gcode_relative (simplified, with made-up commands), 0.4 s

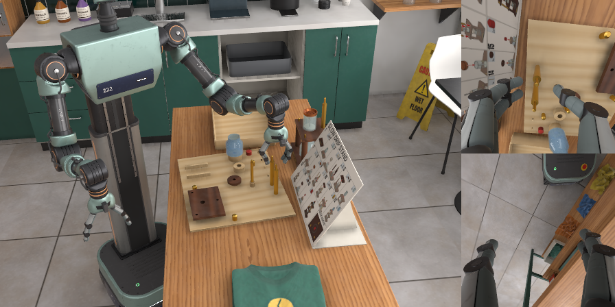R 457 -275 116, 0 0 -100, 0 100 0, 126, tips 0 -75 146, 12 74 147, -12 74 147. L 548 380 174, 0 0 -100, -37 -93 0, 48, tips 0 33 146, 12 -32 146, -12 -32 147. Base. Camera 1753 -603 1230, -70 45 -55, 56 82 -4

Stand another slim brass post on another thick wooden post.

T2 G91 G1 X-0.7 Y0.9 Z-46.0 A0.0 B0.0 C0.0 S16.0
T2 M100 (thumb) 0.0 -18.7 0.6
T2 M100 (index) 0.0 16.5 -0.1
T2 M100 (middle) 0.0 18.2 0.6
